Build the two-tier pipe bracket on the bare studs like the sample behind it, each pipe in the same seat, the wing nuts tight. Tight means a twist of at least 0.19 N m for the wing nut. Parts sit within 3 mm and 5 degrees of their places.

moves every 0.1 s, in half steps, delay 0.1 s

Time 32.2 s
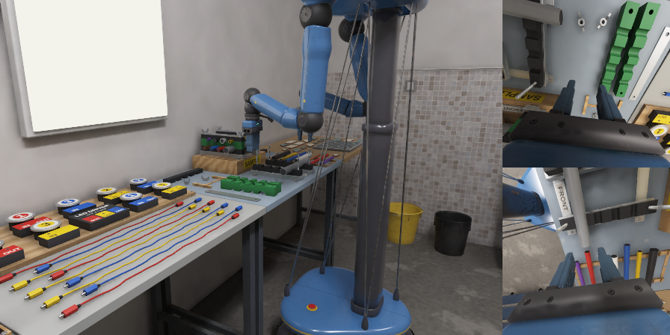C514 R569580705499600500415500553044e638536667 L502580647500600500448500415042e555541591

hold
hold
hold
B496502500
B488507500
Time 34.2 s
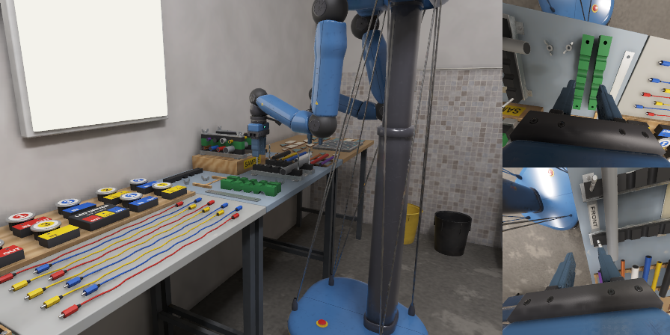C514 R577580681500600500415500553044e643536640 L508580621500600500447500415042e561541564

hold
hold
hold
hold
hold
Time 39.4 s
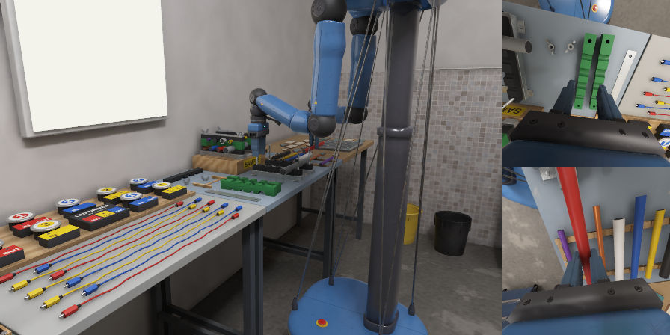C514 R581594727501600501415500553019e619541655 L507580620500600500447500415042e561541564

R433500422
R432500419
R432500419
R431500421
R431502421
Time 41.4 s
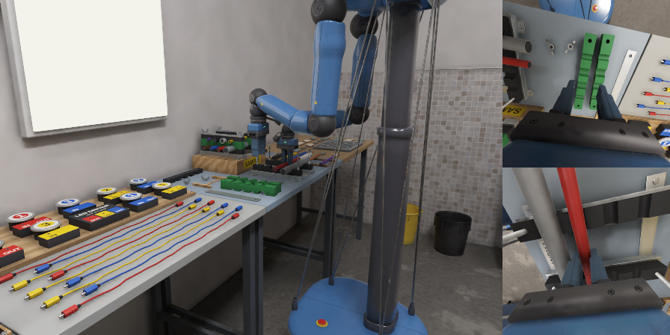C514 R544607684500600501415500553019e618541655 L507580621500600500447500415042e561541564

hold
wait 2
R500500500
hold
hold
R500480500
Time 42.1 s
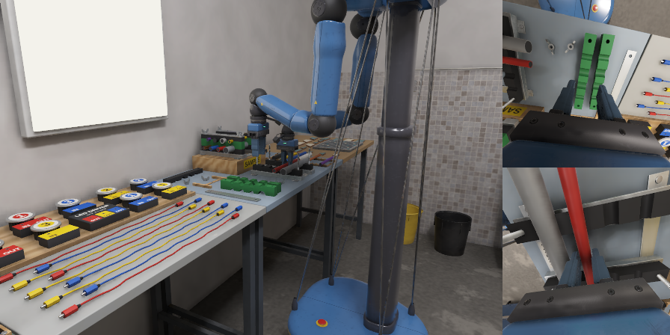C514 R544607684500600501415500553024e618541655 L507580621500600500447500415042e561541564

R502458501500500500503
R505436507
R512428520
R530450547
R546480572
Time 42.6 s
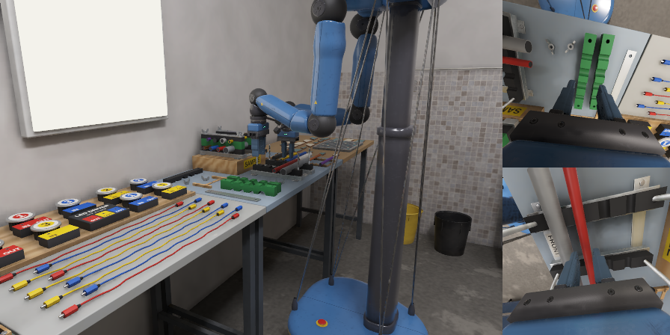C514 R546593687500600501415500552027e619541654 L507580620500600500447500415042e561541564

R553496584
R554500587
R554500587
R553500584
R553504584
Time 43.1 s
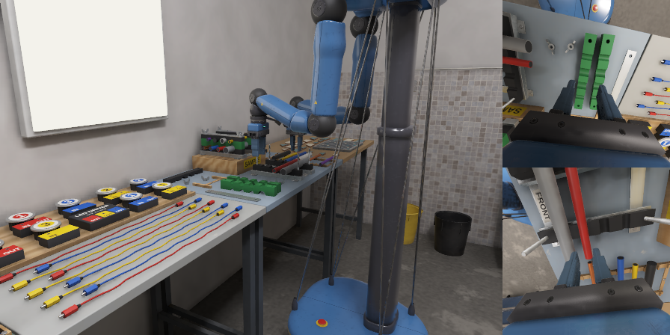C514 R560592710500600500415500553027e618541656 L507580621500600500447500415042e561541564

R554508587
R552514586
R552520586
R553522584
R551522583
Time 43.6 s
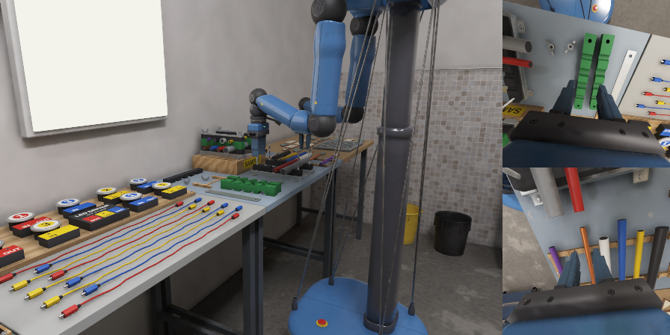C514 R575596733500600500415500553027e614540665 L507580621500600500447500415042e561541564

R546530576
R539540563
R523542537
R509538514
R502522501
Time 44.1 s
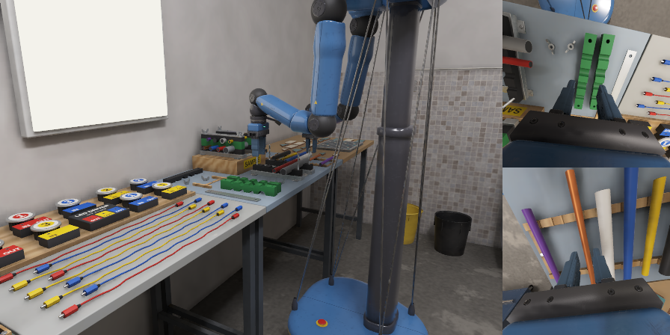C514 R584605749500600500415500553027e612539674 L507580621500600500447500415042e561541564

R498506499
hold
hold
R500516500500498500500
R503530499
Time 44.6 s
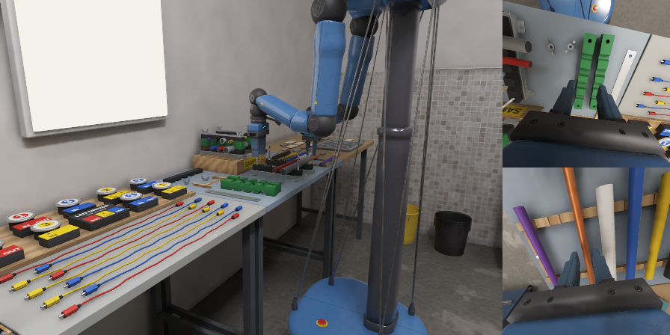C514 R584608749500600500415500552027e612539674 L507580620500600500447500415042e561541564

R502532501
R500528500
R500518500
hold
R500498500
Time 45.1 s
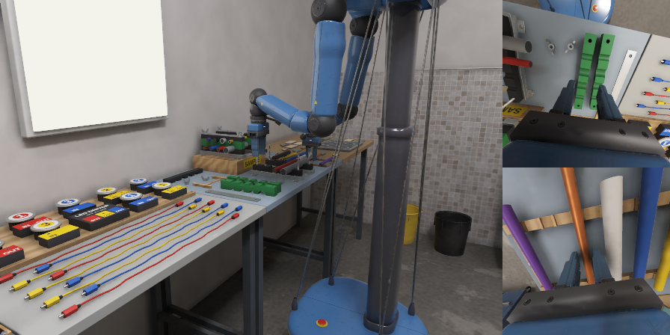C514 R584615749500600500414500552027e611538675 L507580621500600500447500415042e561541564

R500498500500500500473
hold
hold
hold
hold
hold
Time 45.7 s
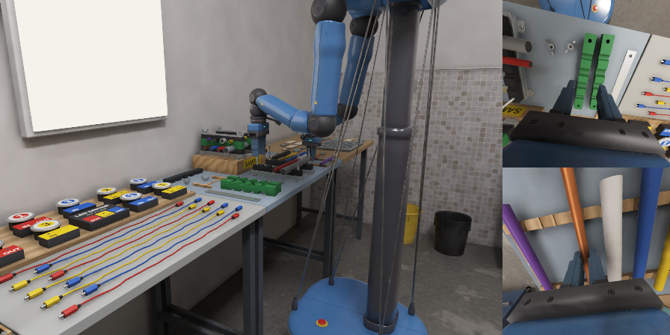C514 R584615749500600500414500552014e611538675 L507580621500600500447500415042e561541564

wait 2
R499480497
R497460496
R486438488
R472424476
R456434459
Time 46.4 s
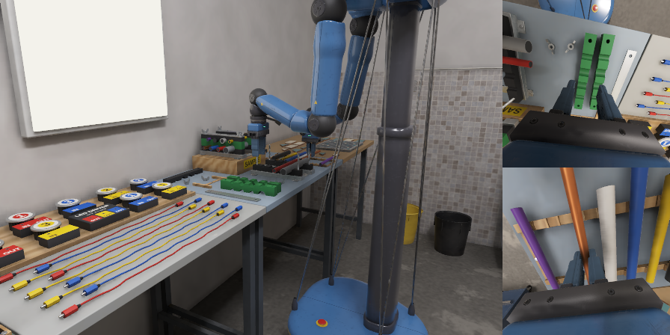C514 R582604747500600501415500552014e612539672 L507580621500600500447500415042e561541564

R440456446
R429480438
R422494434
R423500432
R423502431
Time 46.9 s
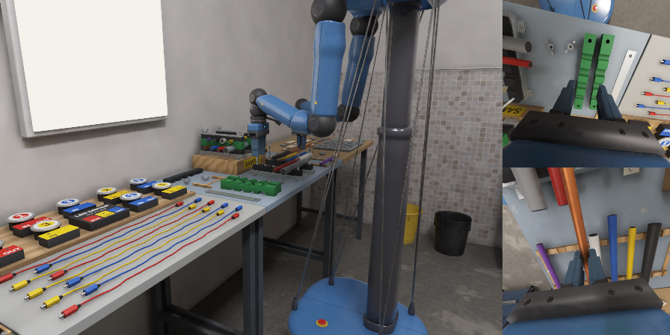C514 R564596731501600501414500552014e610540665 L507580621500600500447500415042e561541564

R423502432
R423500432
R421500431
R421502431
R423502432
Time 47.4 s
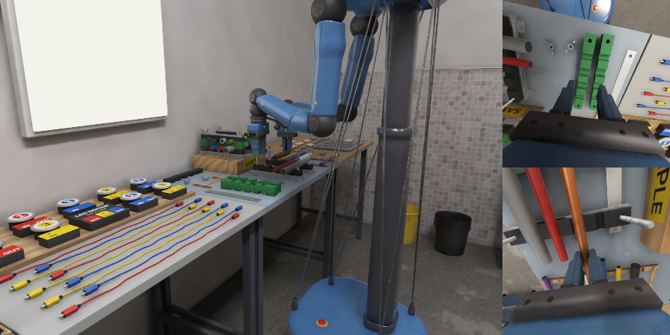C514 R543597712501600501414500552014e606540664 L507580621500600500447500415042e561541564

R423502435
R431510441
R444520452499500502500
R467528472
R489530492
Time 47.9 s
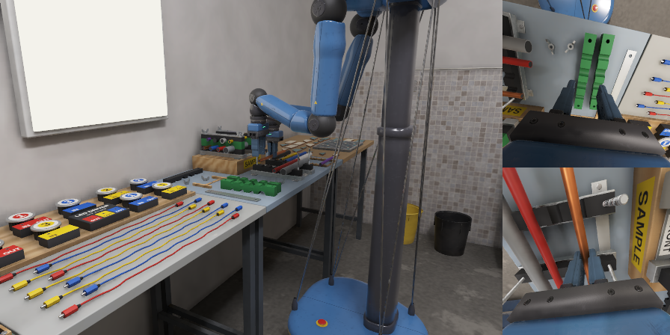C514 R525600696501600501415500552014e597538664 L507580620500600500447500415042e561541564

R500520500
hold
hold
hold
R500506500
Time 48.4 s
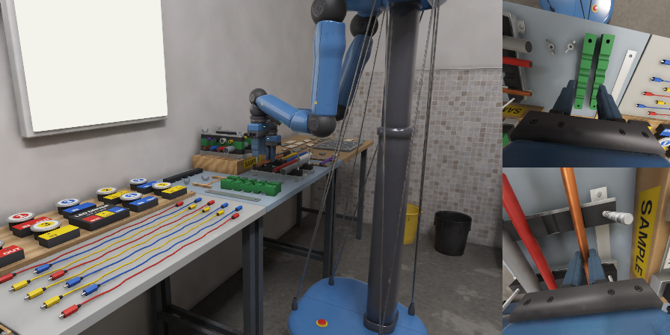C514 R524604696500600500415500552014e597538664 L507580621500600500447500415042e561541564

R502514501
R502516501
R500514500500500500513
R500508500
hold
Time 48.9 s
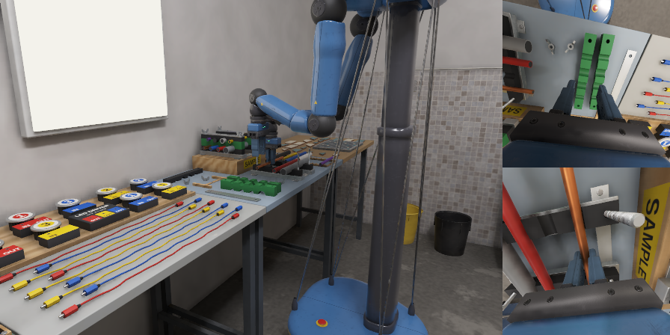C514 R524607696500600500415500552014e597538664 L507580621500600500447500415042e561541564

hold
hold
hold
R504482502500500500503
R510464507
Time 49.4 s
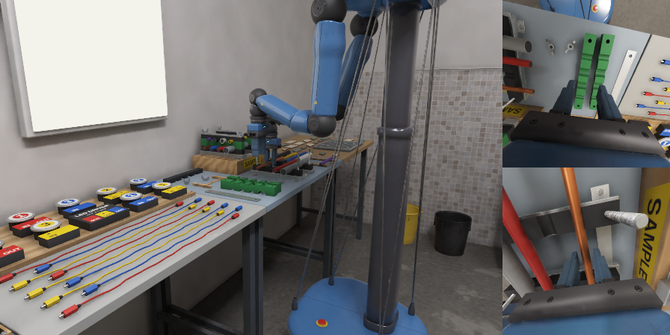C514 R525606696500600500415500552030e597538664 L507580621500600500447500415042e561541564

R533458524
R557464541
R569478554
R573494563
R569500570500500500500
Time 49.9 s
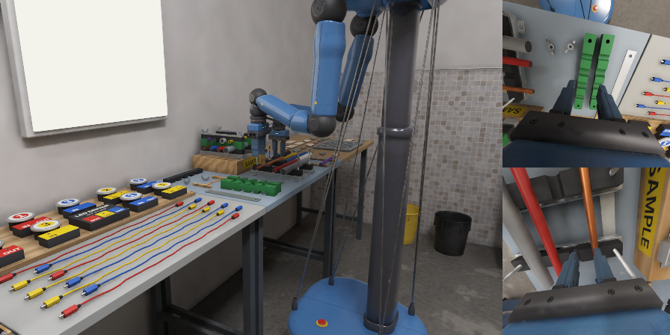C514 R539599708500600500415500552030e606540663 L507580620500600500447500415042e561541564

R565500575
R560500579
R555502581
R549506584
R544512588
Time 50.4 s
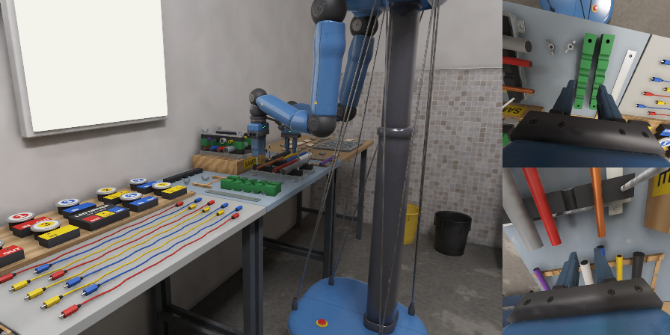C514 R555599730500600499414500552030e607539669 L507580620500600500447500415042e561541564

R538516592
R531516591
R525518590
R519518584
R513516566
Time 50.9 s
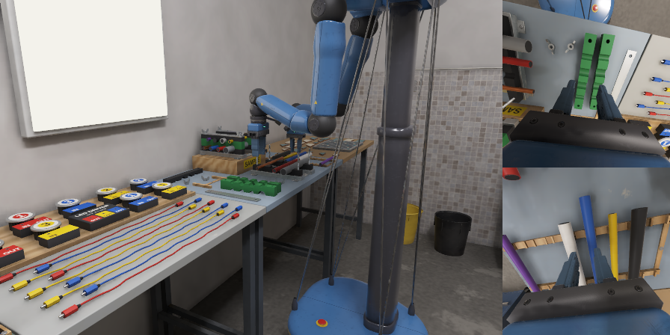C514 R564604755500600499415500552030e602534686 L507580621500600500447500415042e561541564

R507512542
R503506520
hold
hold
hold
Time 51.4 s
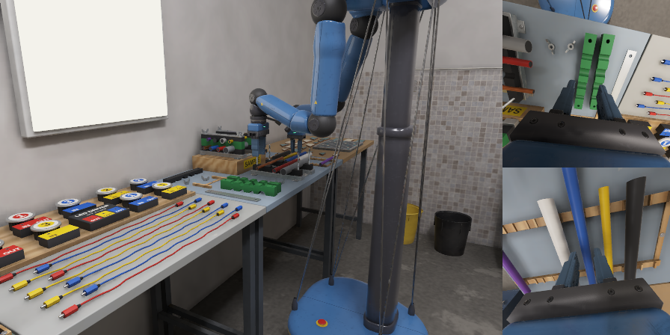C514 R565606761500600500415500552030e600531691 L507580621500600500447500415042e561541564

R500500500
R500508500
R500524500
R500534500
R500534500
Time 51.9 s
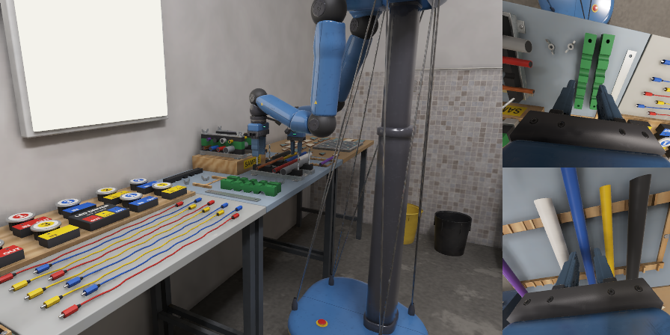C514 R565611761500600500415500552030e600531692 L507580621500600500447500415042e561541564

R500526500
hold
hold
R501498498500500500470
hold
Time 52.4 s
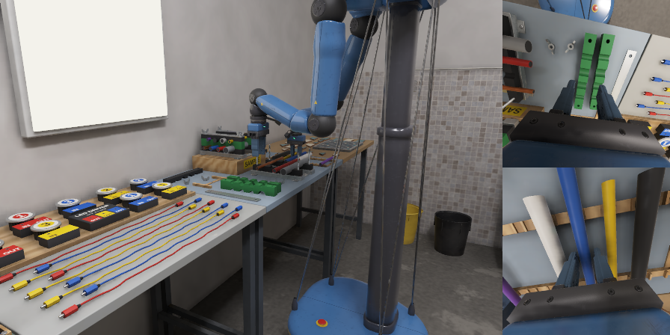C514 R565614761500600500415500552030e599530693 L507580621500600500447500415042e561541564

R500500500
hold
hold
hold
hold
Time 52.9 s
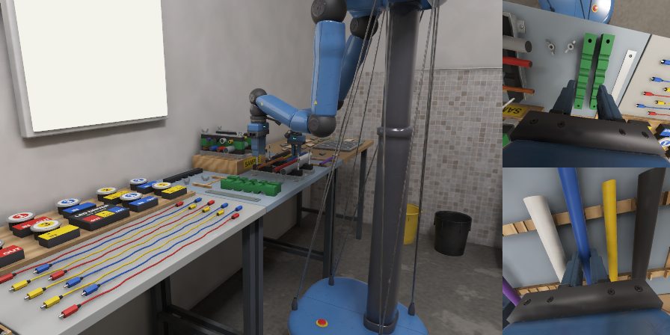C514 R565614761500600500415500552019e599530693 L507580621500600500447500415042e561541564

hold
R500482500
R499460497
R493440483
R486428466
R477438445
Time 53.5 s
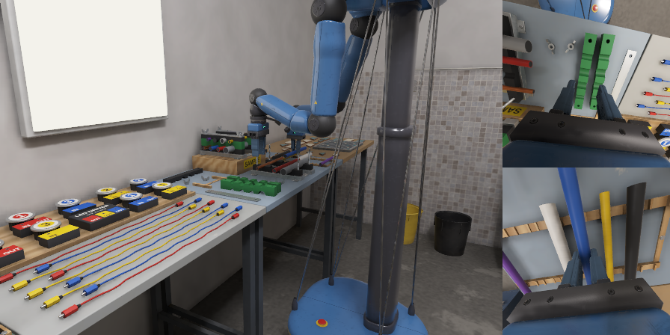C514 R563602757500600500415500552019e601533687 L507580621500600500447500415042e561541564

R468458427
R464480413
R461494410
R460500409
R460500409
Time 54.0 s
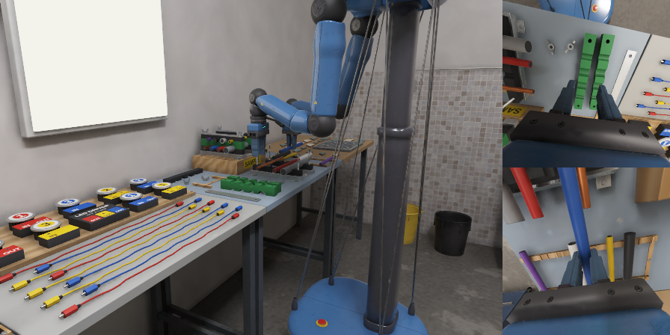C514 R553596734500600500415500552019e604538672 L507580621500600500447500415042e561541564

R461500407
R461500407
R461500407
R460502409
R460500409
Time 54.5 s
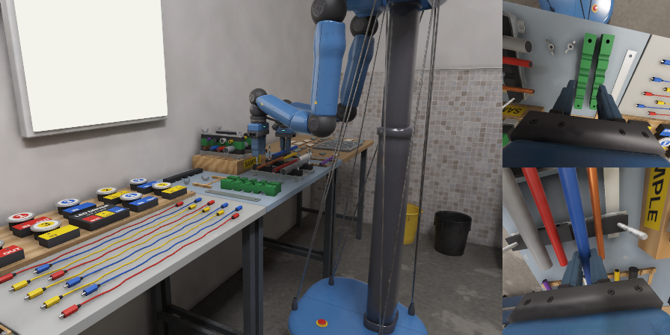C514 R542597709500600501415500552019e607540662 L507580620500600500447500415042e561541564

R461502410
R467510422
R472522438
R485530465
R495528488
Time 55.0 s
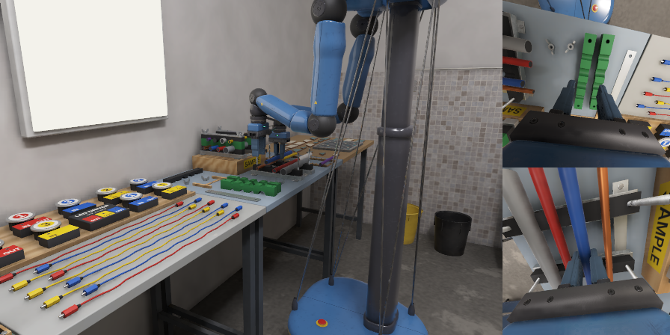C514 R534601690501600500415500552019e608540659 L507580620500600500447500415042e561541564

R498518499
hold
hold
hold
R502508501
R502518501
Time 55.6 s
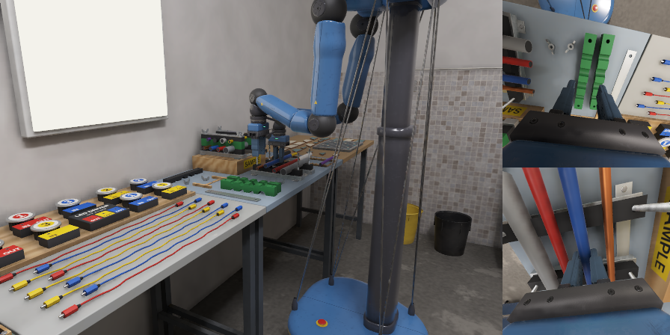C514 R534603690500600500415500552019e608540659 L507580621500600500447500415042e561541564

R500520500
R500516500500500500513
R500510500
R500502500
hold
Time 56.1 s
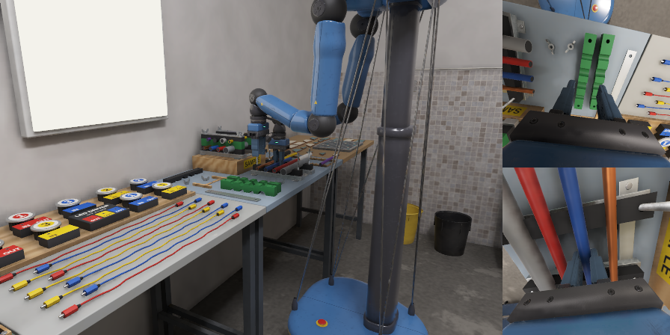C514 R534608690500600500415500552019e607540659 L507580621500600500447500415042e561541564

hold
hold
hold
hold
hold
